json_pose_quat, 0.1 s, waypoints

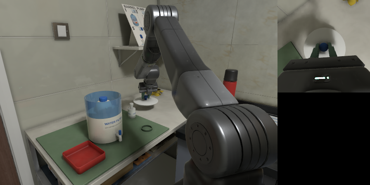R 757 -338 88, 53 -21 -82, -36 -93 0, 29. Camera -67 288 439, 78 -54 -30, -57 -82 -1
{"arm": {"position": [0.757, -0.338, 0.088], "rotation": [0.055, 0.938, -0.177, 0.293], "gripper": 0.029}}

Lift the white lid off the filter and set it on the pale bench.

{"arm": {"position": [0.757, -0.338, 0.041], "rotation": [0.056, 0.937, -0.179, 0.294], "gripper": 0.000}}
